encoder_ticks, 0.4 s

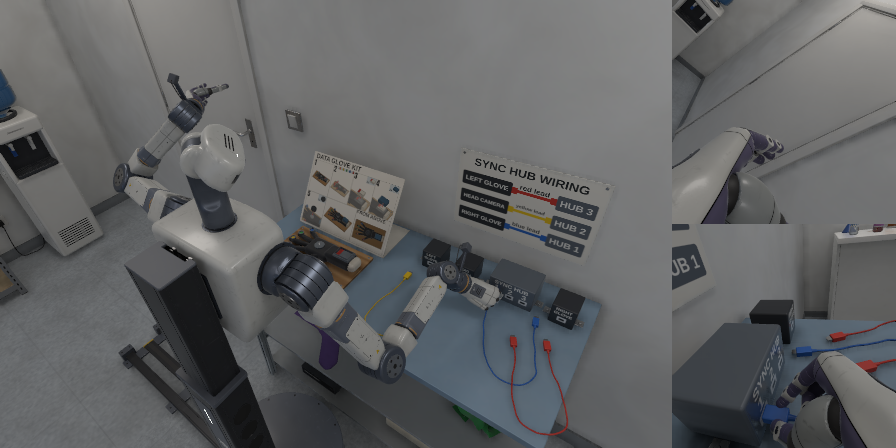R joints 14 22 -1 88 -22 -71 113, 611 -476 37, 66 -7 -75, -10 -99 1, 3, tips 12 34 123, 15 60 126, 7 45 62, -10 43 56, -22 42 51. L joints 48 82 3 135 36 -99 152, 441 462 615, 100 1 3, 0 -98 18, 96, tips 15 12 123, 21 -106 124, 4 -106 125, -13 -107 122, -28 -104 102. Torso joints 723. Base. Camera -348 -708 1068, 59 53 -62, 61 -79 -9
2209,2293,2042,3054,1793,1240,3331,3,12,34,123,15,60,126,7,45,62,-10,43,56,-22,42,51,2594,2982,2078,3580,2457,917,3774,96,15,12,123,21,-106,124,4,-106,125,-13,-107,122,-28,-104,102,723,0,0,2048

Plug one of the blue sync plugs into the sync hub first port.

2204,2294,2044,3060,1796,1243,3329,0,18,65,109,22,26,108,7,45,62,-10,43,56,-21,41,52,2597,2982,2073,3579,2456,918,3775,96,15,12,123,21,-106,124,4,-106,125,-13,-107,122,-28,-104,102,723,0,0,2048
